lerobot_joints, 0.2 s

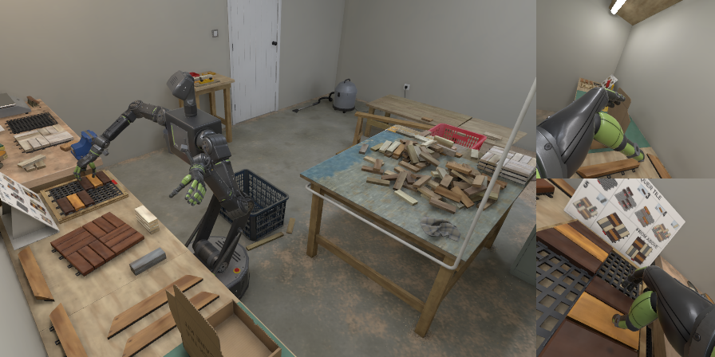R joints 30 86 -56 98 56 -21 34, 472 -482 72, 18 0 -98, 98 0 18, 56, tips 15 11 125, 24 82 126, 7 82 125, -10 40 66, -21 40 59. L joints 8 42 33 143 0 -91 89, 392 500 414, 92 20 -34, 8 -94 -34, 96, tips 15 12 123, 21 -106 124, 4 -106 125, -13 -107 122, -28 -104 102. Torso joints 462. Base. Camera 846 1437 1126, -58 -61 -54, -73 68 1
{"right_j1.pos": 30.5, "right_j2.pos": 85.7, "right_j3.pos": -56.1, "right_j4.pos": 97.7, "right_j5.pos": 55.7, "right_j6.pos": -20.7, "right_j7.pos": 33.9, "right_grip.pos": 58, "right_thumb_x.pos": 14.9, "right_thumb_y.pos": 11.3, "right_thumb_z.pos": 124.6, "right_index_x.pos": 23.9, "right_index_y.pos": 82.1, "right_index_z.pos": 125.6, "right_middle_x.pos": 6.7, "right_middle_y.pos": 82.3, "right_middle_z.pos": 125.4, "right_ring_x.pos": -10.3, "right_ring_y.pos": 40.2, "right_ring_z.pos": 65.9, "right_little_x.pos": -21.3, "right_little_y.pos": 39.6, "right_little_z.pos": 59.4, "left_j1.pos": 8.4, "left_j2.pos": 41.8, "left_j3.pos": 32.9, "left_j4.pos": 143.3, "left_j5.pos": 0.2, "left_j6.pos": -90.8, "left_j7.pos": 89.5, "left_grip.pos": 100, "left_thumb_x.pos": 15.1, "left_thumb_y.pos": 12.0, "left_thumb_z.pos": 123.1, "left_index_x.pos": 21.1, "left_index_y.pos": -105.7, "left_index_z.pos": 124.2, "left_middle_x.pos": 4.0, "left_middle_y.pos": -106.3, "left_middle_z.pos": 125.3, "left_ring_x.pos": -12.5, "left_ring_y.pos": -106.9, "left_ring_z.pos": 121.6, "left_little_x.pos": -28.2, "left_little_y.pos": -104.4, "left_little_z.pos": 102.2, "t1.pos": 462.1, "forward.pos": 0.0, "left.pos": 0.0, "turn_left.pos": 0.0}

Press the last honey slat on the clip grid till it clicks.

{"right_j1.pos": 30.3, "right_j2.pos": 85.7, "right_j3.pos": -56.0, "right_j4.pos": 97.7, "right_j5.pos": 54.8, "right_j6.pos": -20.4, "right_j7.pos": 34.7, "right_grip.pos": 58, "right_thumb_x.pos": 15.0, "right_thumb_y.pos": 10.9, "right_thumb_z.pos": 124.5, "right_index_x.pos": 23.9, "right_index_y.pos": 81.9, "right_index_z.pos": 125.5, "right_middle_x.pos": 6.6, "right_middle_y.pos": 82.6, "right_middle_z.pos": 125.5, "right_ring_x.pos": -10.4, "right_ring_y.pos": 40.3, "right_ring_z.pos": 65.5, "right_little_x.pos": -21.0, "right_little_y.pos": 39.6, "right_little_z.pos": 59.5, "left_j1.pos": 8.5, "left_j2.pos": 41.8, "left_j3.pos": 32.9, "left_j4.pos": 143.3, "left_j5.pos": 0.2, "left_j6.pos": -90.8, "left_j7.pos": 89.5, "left_grip.pos": 100, "left_thumb_x.pos": 15.0, "left_thumb_y.pos": 11.9, "left_thumb_z.pos": 123.1, "left_index_x.pos": 21.1, "left_index_y.pos": -105.6, "left_index_z.pos": 124.2, "left_middle_x.pos": 4.0, "left_middle_y.pos": -106.2, "left_middle_z.pos": 125.3, "left_ring_x.pos": -12.6, "left_ring_y.pos": -106.9, "left_ring_z.pos": 121.5, "left_little_x.pos": -28.2, "left_little_y.pos": -104.4, "left_little_z.pos": 102.2, "t1.pos": 462.1, "forward.pos": 0.0, "left.pos": 0.0, "turn_left.pos": 0.0}
